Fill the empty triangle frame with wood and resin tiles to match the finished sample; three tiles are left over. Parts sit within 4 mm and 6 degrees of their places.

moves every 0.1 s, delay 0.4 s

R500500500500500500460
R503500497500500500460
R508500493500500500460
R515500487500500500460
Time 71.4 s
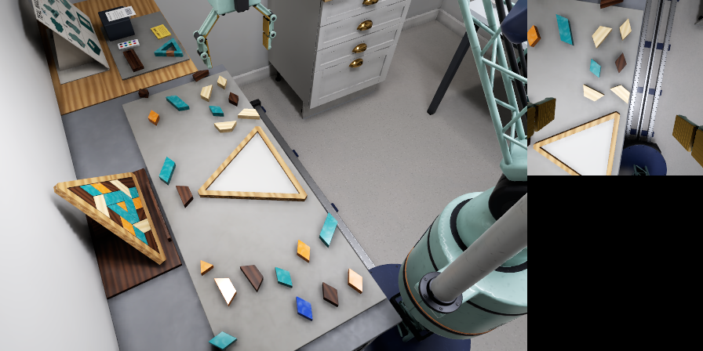C554 R476664477500600500589500546176e556521412

R521500482500500500460
R525499479500500500460
R526499478500500500460
R521499482499500499460
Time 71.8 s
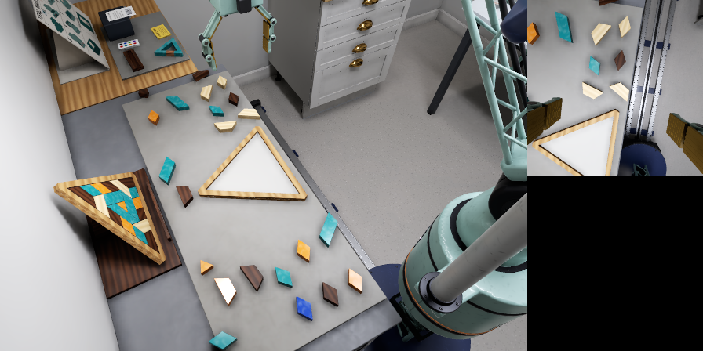C554 R479664474500600500589500546147e558519410

R513499488499500499460
R506500495499500499460
hold
R500500500
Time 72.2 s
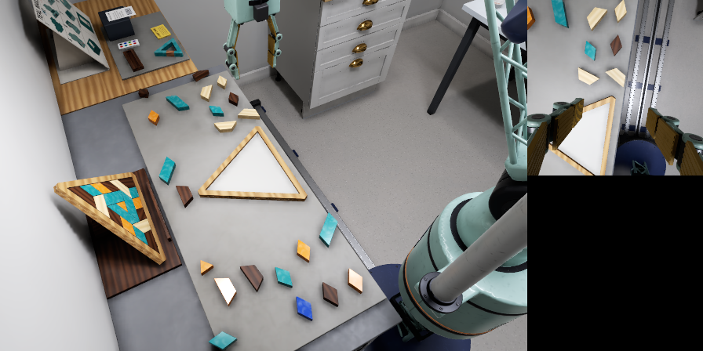C554 R489664466499600501589500546097e565514405

hold
hold
B500500503
B500500511
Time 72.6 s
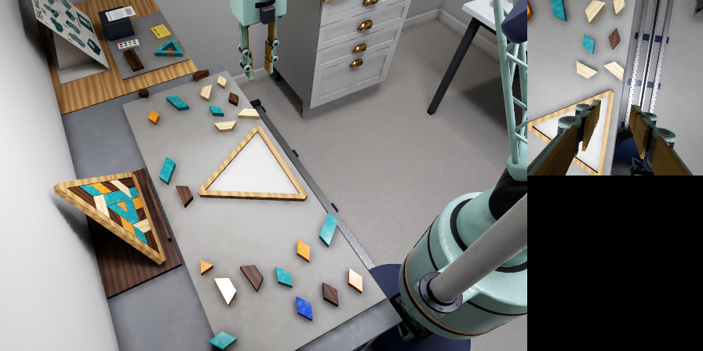C554 R491664464499600500589500546050e567512402

B501500523
B501500535
B502500546
B502500555
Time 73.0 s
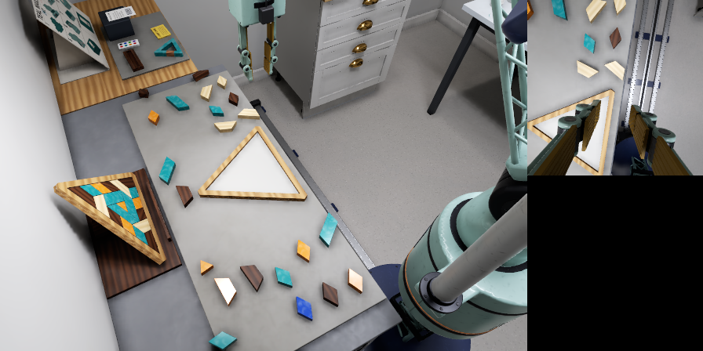C554 R490664463500600500588500547050e567512402

B502500563
B502499570
B503499575
B503500578
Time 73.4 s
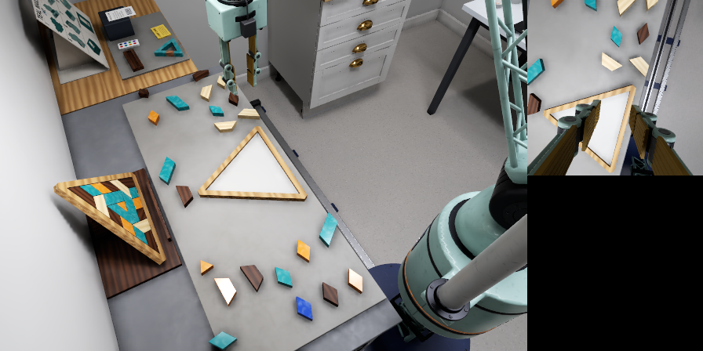C554 R475664443500600500581500558050e559512393

B503499579
B503499579
B503499577
B502498573
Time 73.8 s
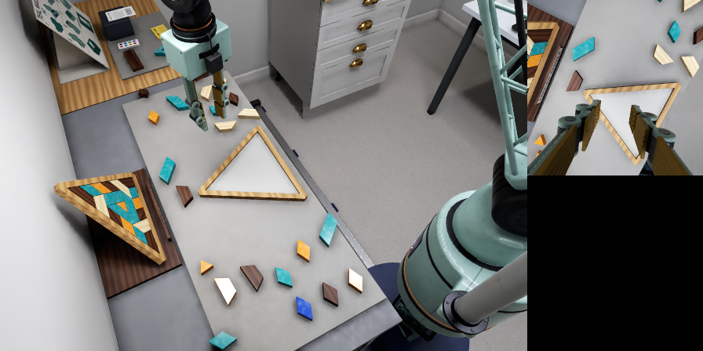C554 R459663412500600501569499573050e551512381

B502499567
B502499559
B501499551
B501499541
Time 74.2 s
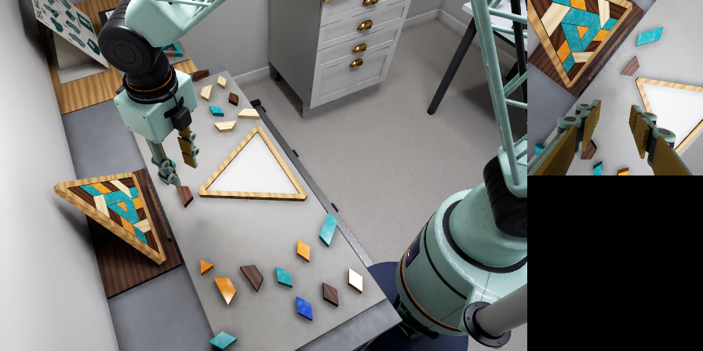C554 R447664370501600501550499587050e544512361

B501499531
B501500520
hold
hold
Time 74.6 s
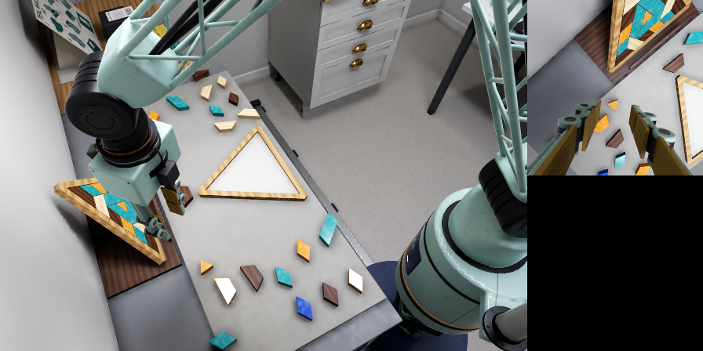C554 R446663339500600501534499594050e543512345

hold
hold
hold
hold
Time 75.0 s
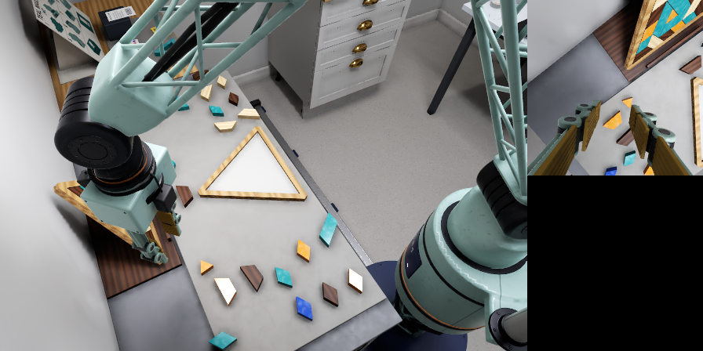C554 R446664330500600501530499595050e543512340

R505503500500503500500
R512507501500507500500
R522511501500511500500
R529515502500513500500
R534518502500514500500
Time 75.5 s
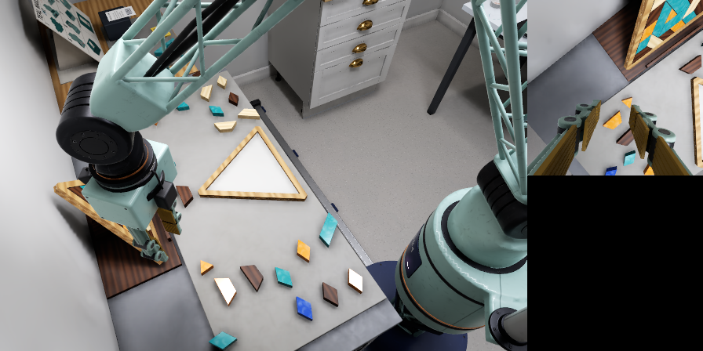C554 R446664330500600500530500595050e543512340

R537520502500514500500
R538519502500513499500
R538519503500513499500
R537520503500514499500
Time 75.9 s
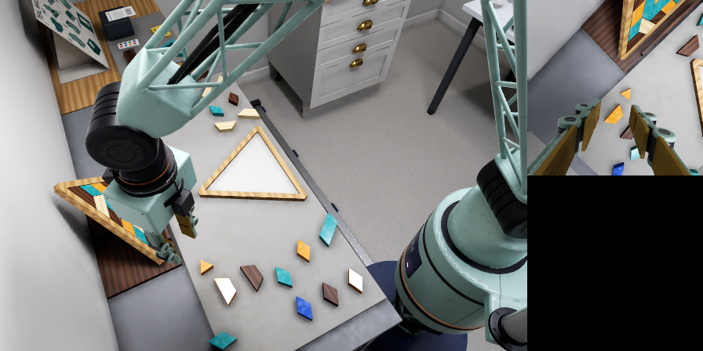C554 R456669331500600500546500589050e548509340

R537519503500514499500
R534517502500513499500
R529515502500513499500
R520511501500511498500
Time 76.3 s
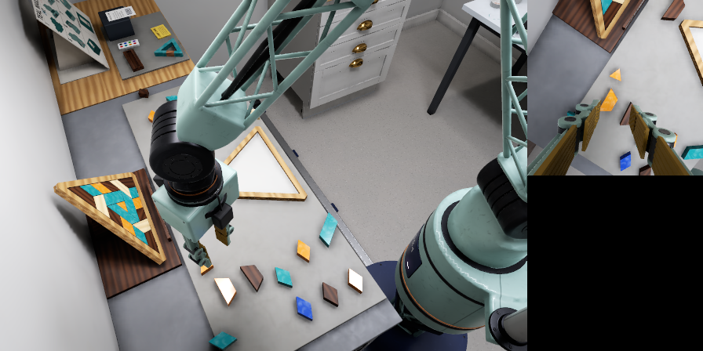C554 R473678332499600500563500577050e553506341

R512506501500507498500
R505503500500504499500
hold
R500500500500500499500
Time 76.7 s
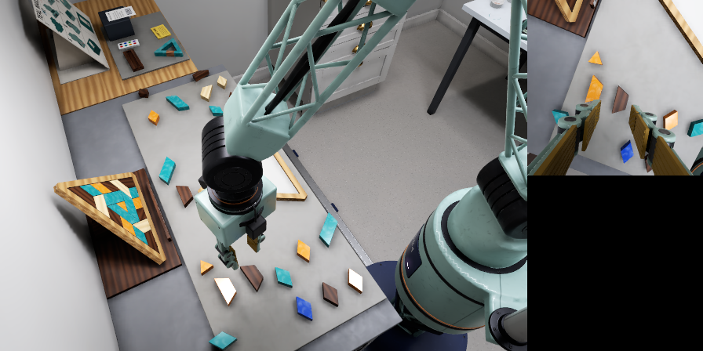C554 R485685333498600500576501565050e556505341

hold
hold
R500505500e500505500
R500513500e500513500
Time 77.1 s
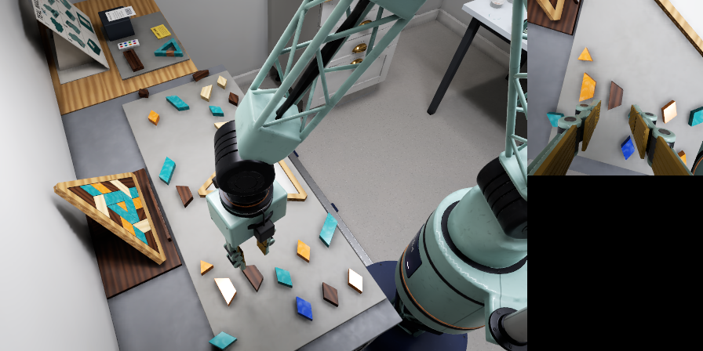C554 R488686333499600500581500559050e556505341

R500521500e499520500
R500525500e497523500
R500526500e496523500
R500523500e498521500
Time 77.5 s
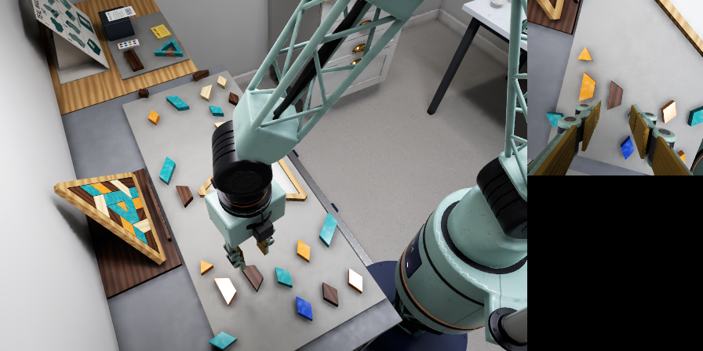C554 R488687333500600500581500559050e555506341

R500520500e501520500
R500518500e503520501
R500514500e507518501
R500506500
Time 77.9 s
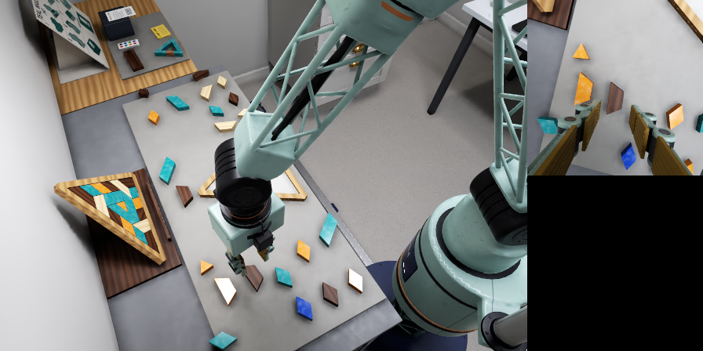C554 R488699333500600500581500559050e554517340

R500501500
hold
hold
hold
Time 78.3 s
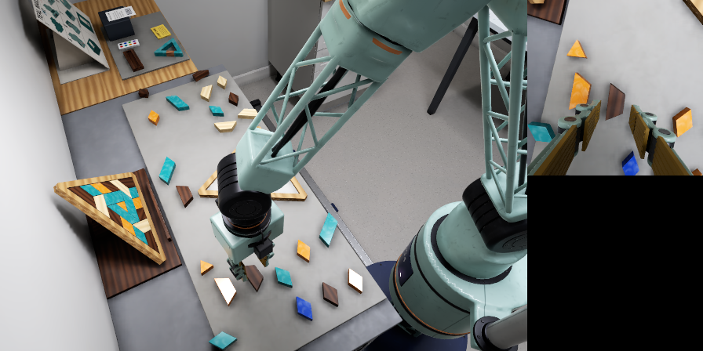C554 R488705333500600500581500559050e555524341

R500509501
R500517502
R499522502
R500520501
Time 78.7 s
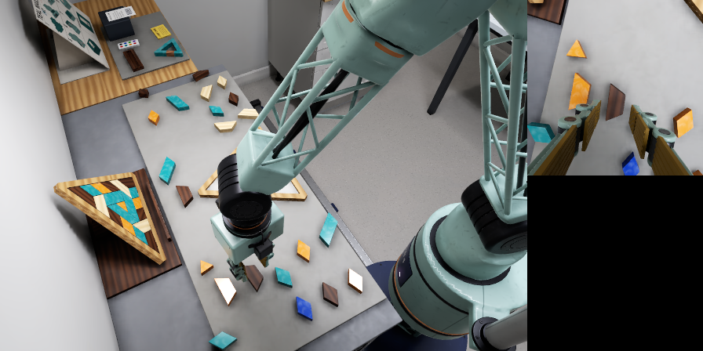C554 R488706333500600500581500559050e555524341

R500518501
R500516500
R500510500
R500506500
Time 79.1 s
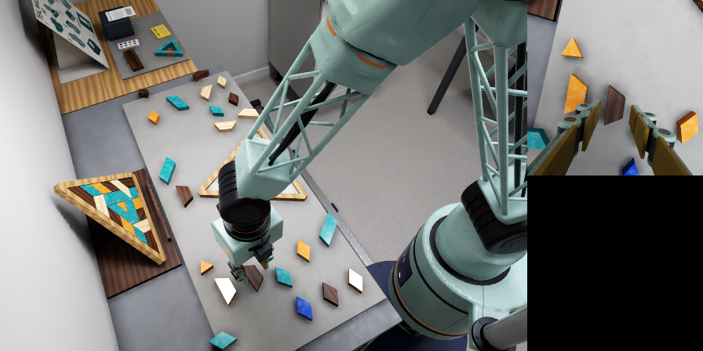C554 R488712334501600500581499559050e550527340

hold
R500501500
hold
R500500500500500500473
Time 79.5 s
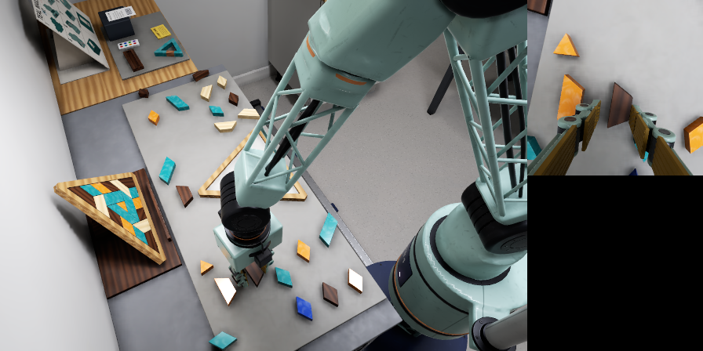C554 R488718334501600500581499559050e544530340

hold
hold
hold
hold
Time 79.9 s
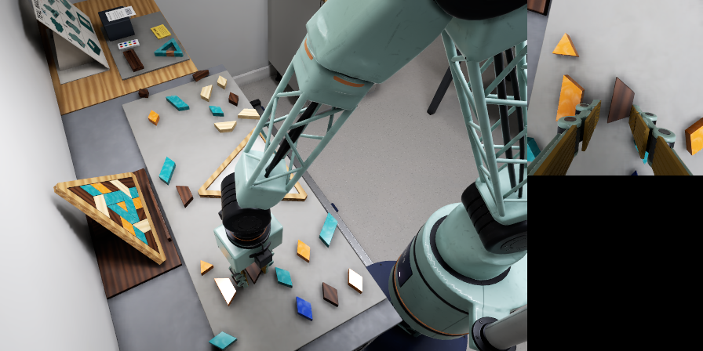C554 R488719334500600500581500559050e544530340

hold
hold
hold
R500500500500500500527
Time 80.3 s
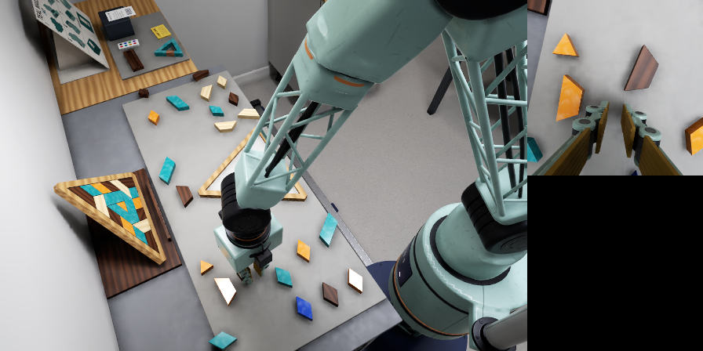C554 R488719334500600500581500559023e544530340

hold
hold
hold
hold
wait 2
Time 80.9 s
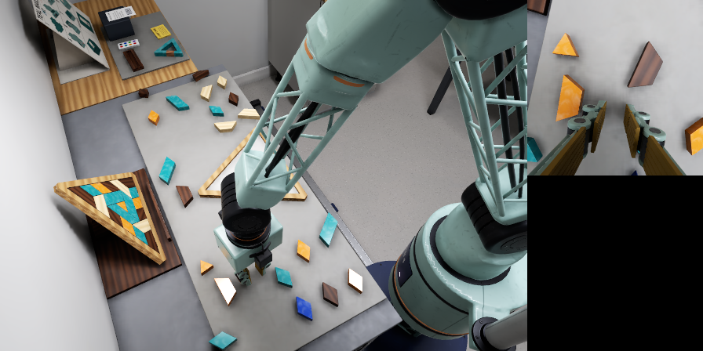C554 R488719334500600500581500559046e544530340

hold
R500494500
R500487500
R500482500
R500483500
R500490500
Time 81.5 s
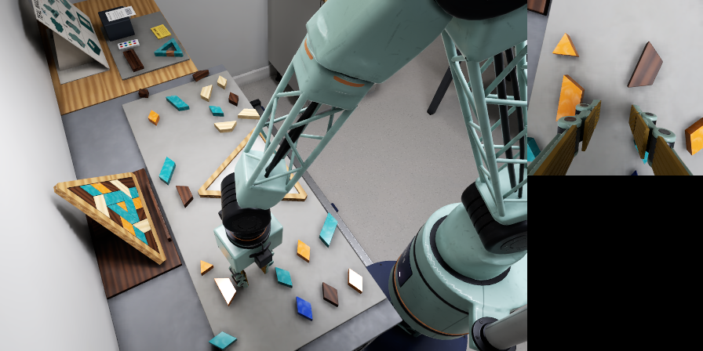C554 R488719334500600500581500559050e544530340

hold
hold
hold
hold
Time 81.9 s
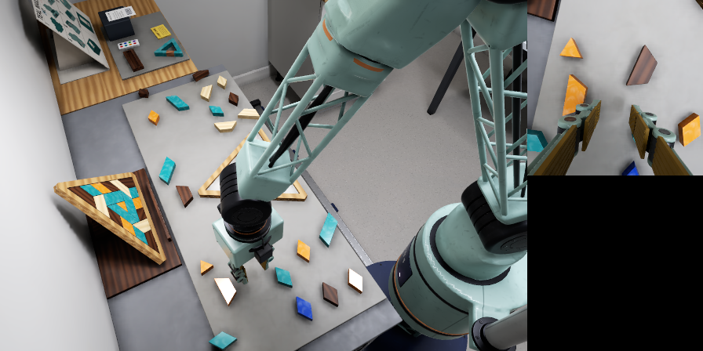C554 R488711334500600500581500559050e551527341

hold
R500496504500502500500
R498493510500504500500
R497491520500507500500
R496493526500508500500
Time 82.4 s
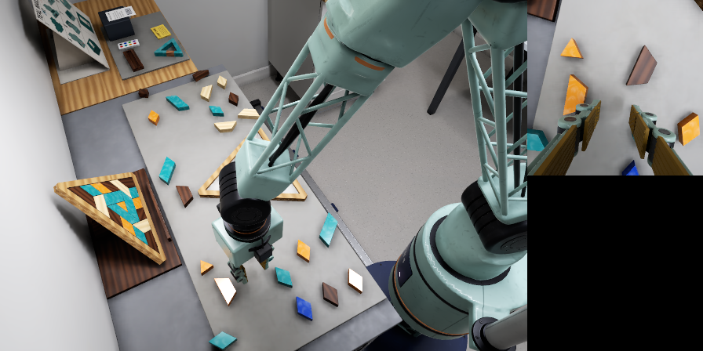C554 R488712334500600500581500559050e550527340

R496494530500509500500
R495497530500509500500
R496502529501509500500
R497507527501508500500
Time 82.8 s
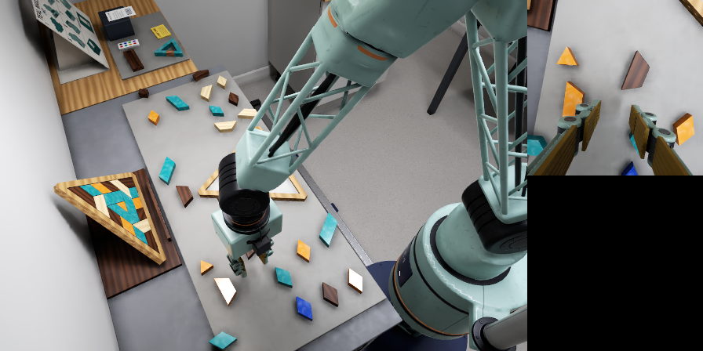C554 R487709338500600500584500554050e552526343

R498510517502507500500
R499510507502505500500
R500506500
R500502500501501501500
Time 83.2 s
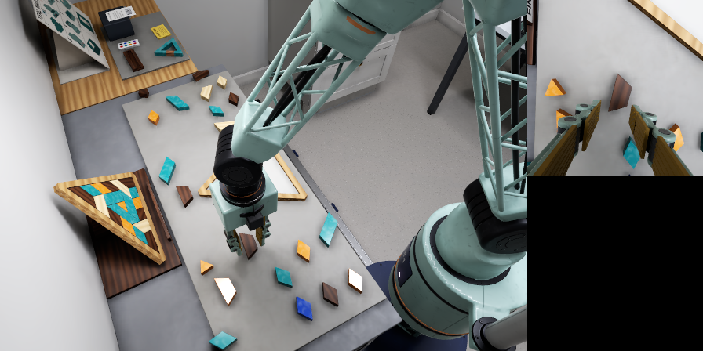C554 R485708351500600499591500542050e552526351

hold
hold
R500508500
R501515500
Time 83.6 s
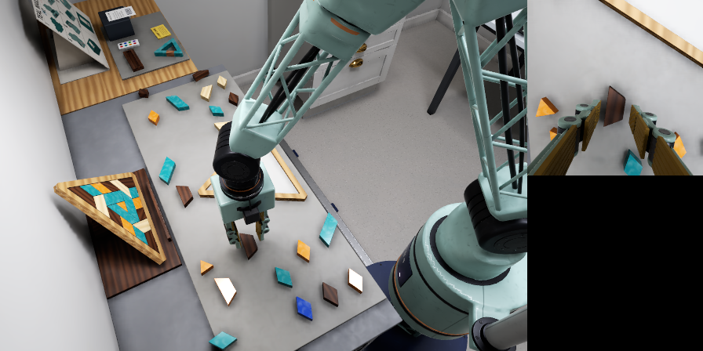C554 R485712356500600500594500535050e549528353

R500517500
R500513500
R500509500
R500505500
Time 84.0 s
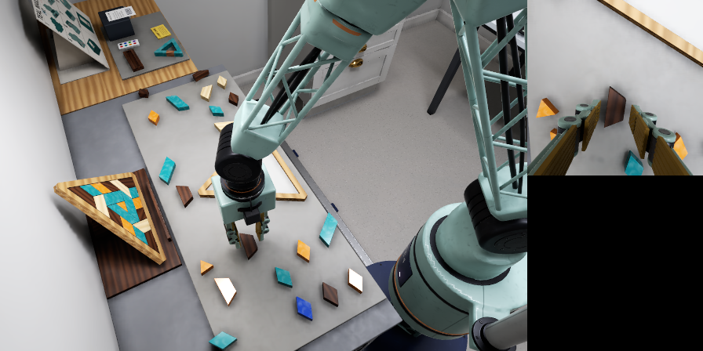C554 R485714356500600500594500535050e546529353

hold
hold
R500500500
R500500500500500500473
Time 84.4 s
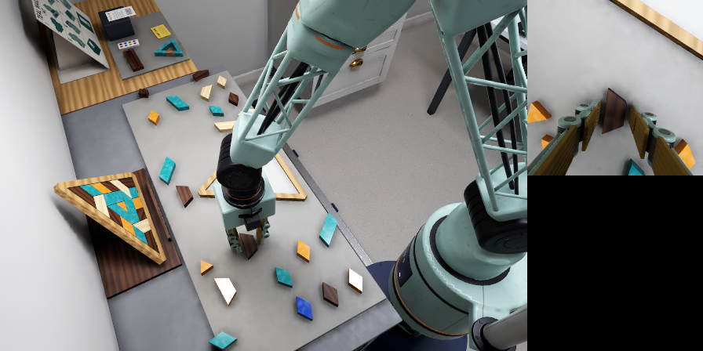C554 R485719356500600500594500535050e542531353

hold
hold
hold
hold
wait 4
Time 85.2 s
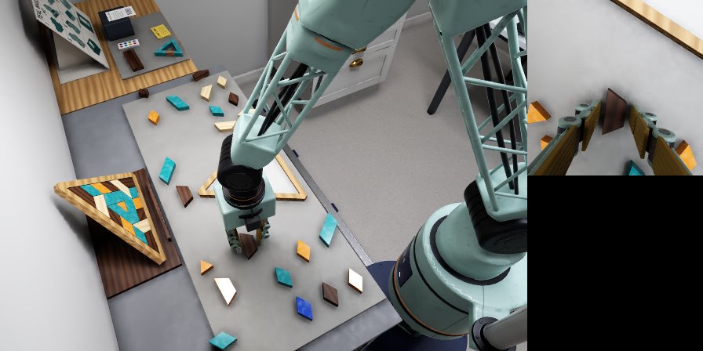C554 R485719356500600500594500535050e542531353

hold
hold
hold
R500494500
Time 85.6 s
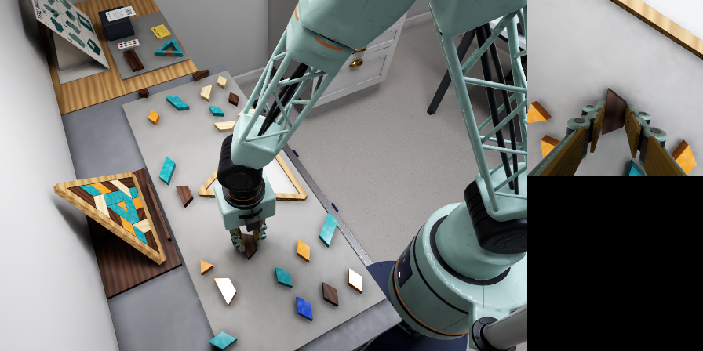C554 R485719356500600500594500535032e542531353

R499487501500498500500
R496479507500493500500
R491476517500487499500
R486479529500480499500
R481485538500475499500
R479491543501473500500
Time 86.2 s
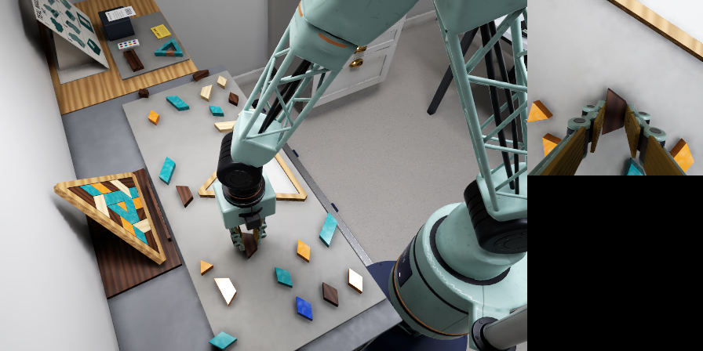C554 R485716356499600500593501536032e545530353

R478494544501473500500
R479496544502473501500
R478499544502473501500
R478502544502473501500
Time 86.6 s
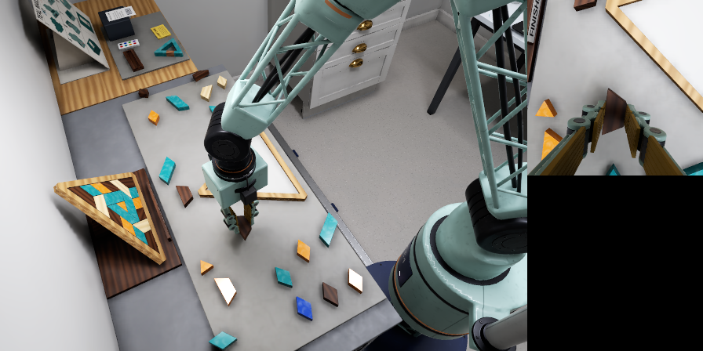C554 R479707367500600499580501561032e549528359

R479505543502473501500
R482509537502475501500
R486511529502479501500
R491512517502485501500
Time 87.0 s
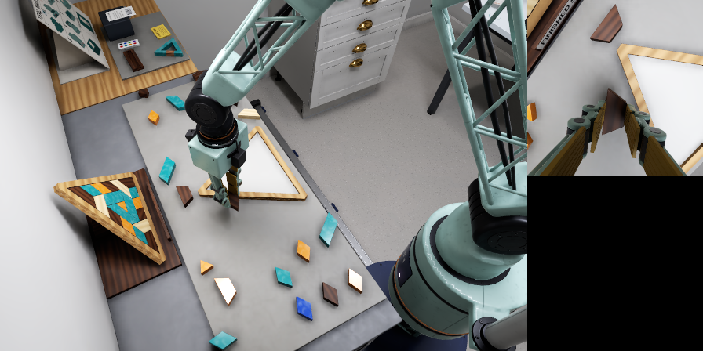C554 R468705388501600498544501590032e543533371

R497511507502490501500
R499507501502495502500
R500502500501498501500
hold
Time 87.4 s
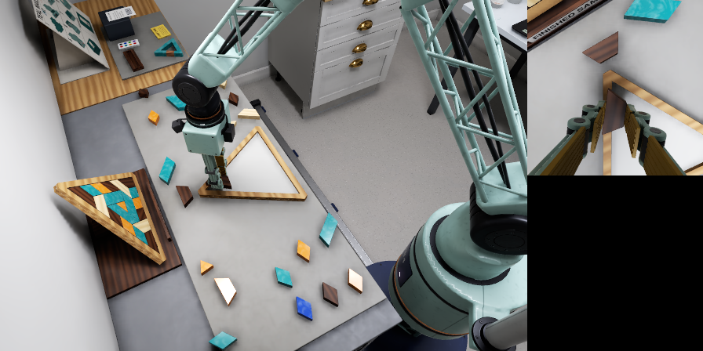C554 R462708401501600498514502599032e538537378

hold
R500501499
R500503499
R500505499
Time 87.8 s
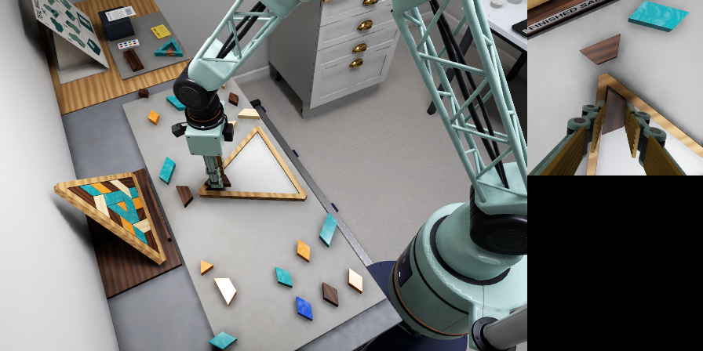C554 R461711403500600500504500600032e536539378

R500505500
R501505500
R501505500
R500505500
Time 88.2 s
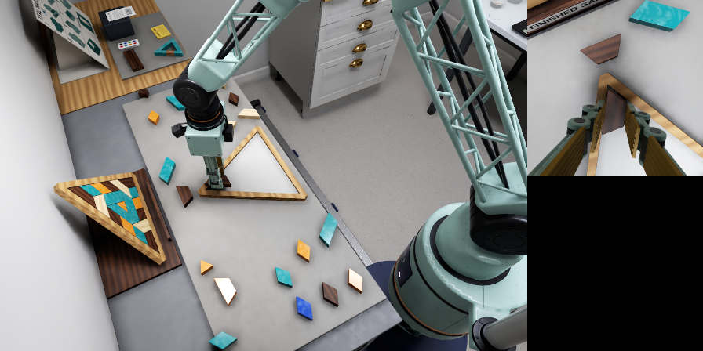C554 R461712403500600500504500600032e535539379

R500505500
R500505500
R500505500
R499505500
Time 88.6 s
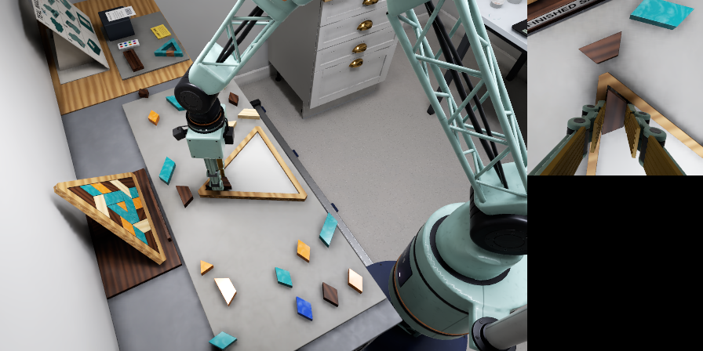C554 R461714403500600500504500600032e534540379

hold
R499502499
hold
R500501500500500500510
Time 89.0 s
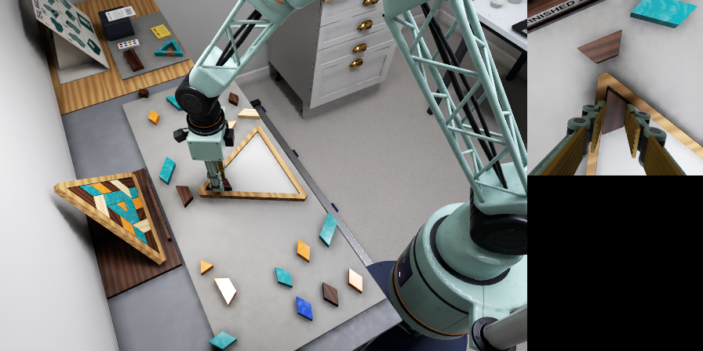C554 R461717403500600500504500600032e533541379

R500500500500500500507
hold
hold
hold
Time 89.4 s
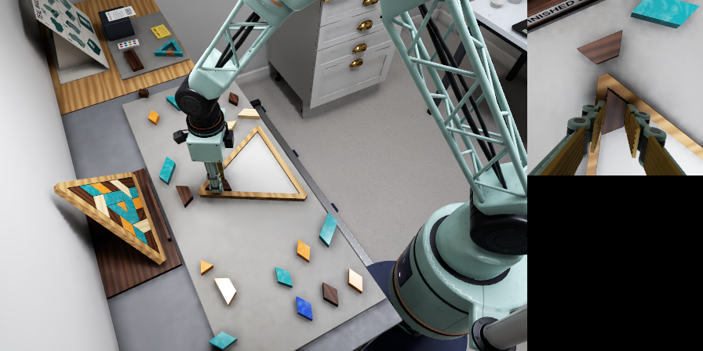C554 R461717403500600500504500600032e532541379

hold
hold
hold
R500494500
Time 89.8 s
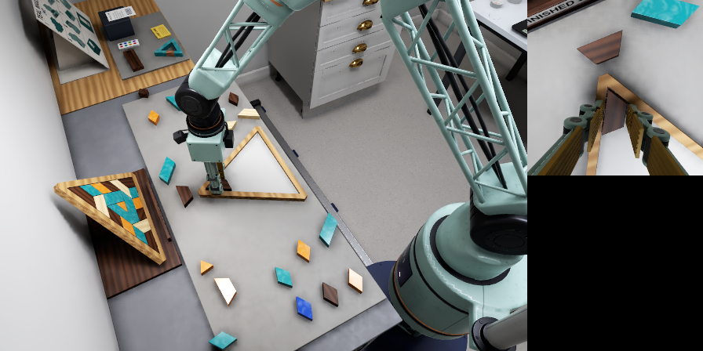C554 R461717403500600500504500600039e532541379

R500487498500500500511
R501482488500497500500
R502481476500493500500
R504483462500491500500
R506487452500492500500
R506492446499492499500
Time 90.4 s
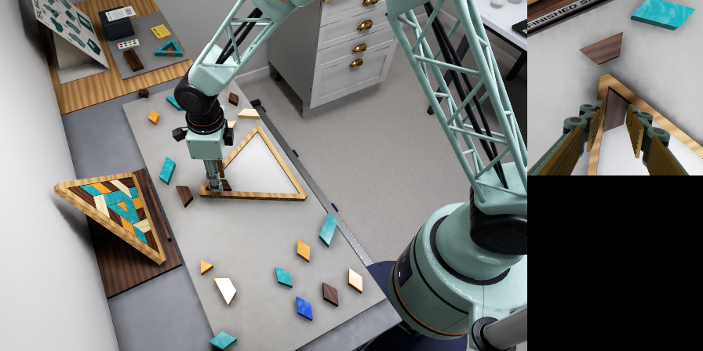C554 R461712401500600500503500600049e535539377

R506493445499491499500
R505495446499491499500
R506496445498491500500
R505498446498492500500
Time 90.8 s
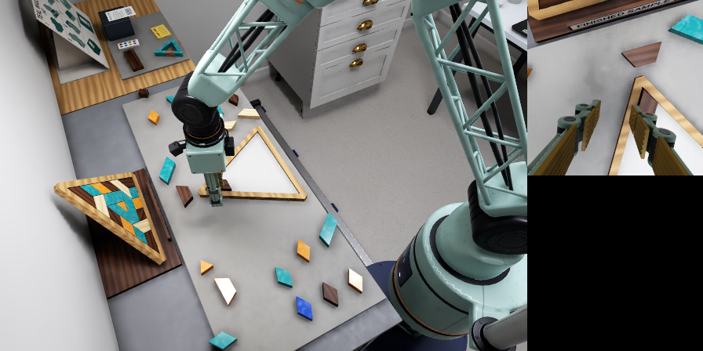C554 R463707381499600501490499599050e540533366

R506498446498492499500
R505499445498491499500
R505500445498491499500
R506500445498492500500
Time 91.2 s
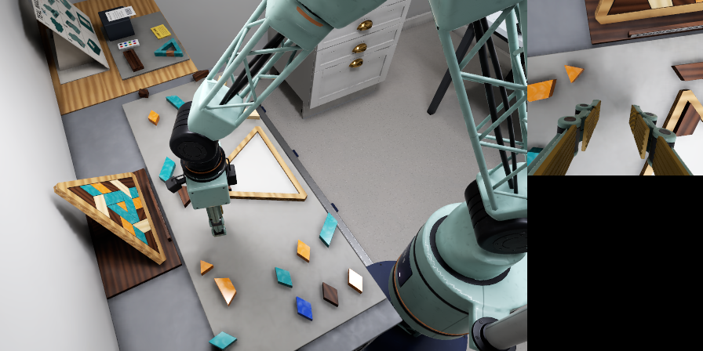C554 R466705358499600502477498597050e543531353

R506501445497492500500
R506502445497491499500
R505505445498491499500
R505506445498492499500
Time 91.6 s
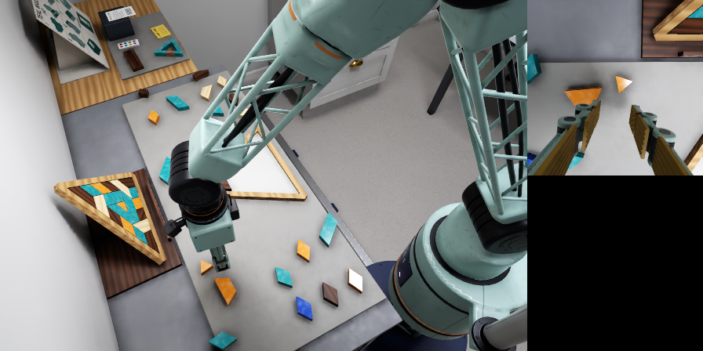C554 R468704334500600502465498594050e545530340

R505507448498492500500
R503509456497491500500
R503510467497491500500
R501511481497493500500
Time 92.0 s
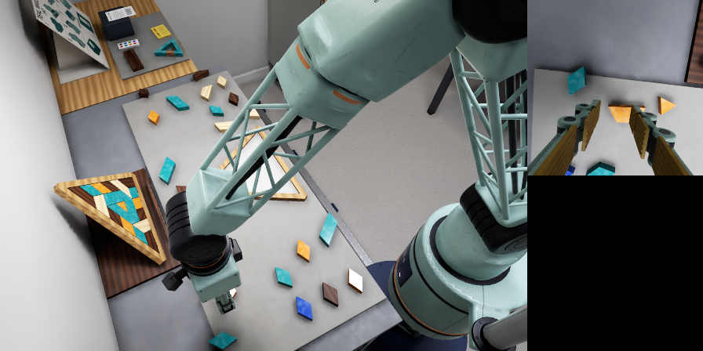C554 R471706311500600502453498588050e545531328

R501510492498496500500
R500506499498498499500
hold
hold
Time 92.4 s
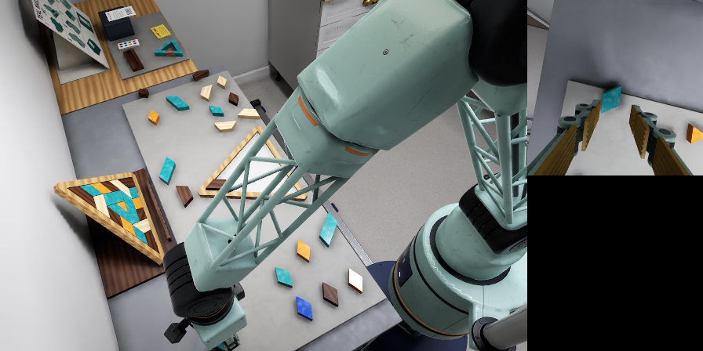C554 R473709297500600502443498582050e544533321

hold
R500508500
R501515500
R500517499
